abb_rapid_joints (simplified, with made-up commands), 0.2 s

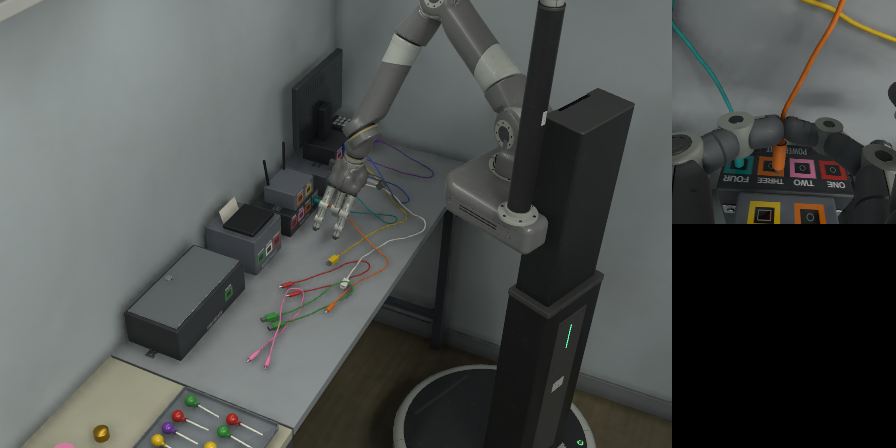R joints 14 55 34 120 -103 26 -24, 528 154 67, 19 10 -98, -43 90 1, 0, tips 0 -12 158, 30 94 176, 0 8 161, -30 95 176. Torso joints 897. Base. Camera -971 1521 1523, 60 -54 -60, -66 -75 1
MoveAbsJ [13.7,55.2,33.8,120.1,-102.7,26.1,-23.7], v10, fine, tool0;
g_MoveTo 0.0;
Set_thumb [0.0,-12.1,158.4];
Set_index [30.3,94.4,176.1];
Set_middle [0.0,7.9,161.3];
Set_ring [-30.3,94.7,176.4];
Set_torso [896.6];
Set_base [0.0,0.0,0.0];

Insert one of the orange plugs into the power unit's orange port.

MoveAbsJ [11.9,58.5,32.4,116.4,-104.1,27.0,-21.7], v150, fine, tool0;
Set_thumb [0.0,-6.8,155.3];
Set_index [30.3,94.9,176.2];
Set_middle [0.0,-1.6,155.8];
Set_ring [-30.3,95.1,175.6];
